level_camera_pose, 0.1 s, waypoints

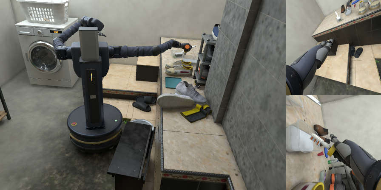R 525 746 2071, 69 66 -31, 66 -39 64, 0, tips 65 96 78, 21 43 88, 5 38 83, -11 37 78, -29 42 69. L -443 707 2187, 18 98 -6, -88 14 -45, 30, tips 55 -104 75, 27 -143 97, 4 -153 102, -18 -145 98, -40 -123 85. Base. Camera 1564, 3 53 85, 100 -6 0
R631687768569566469566461564000t500500500i500500500m500500500r500500500l500500500 L389677797518598494412514455030t500500500i500500500m500500500r500500500l500500500 B500500500

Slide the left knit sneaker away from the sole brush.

R631686768569566471566460564000t499499502i500499495m500500493r500500495l500500498 Lt501500500m500501501
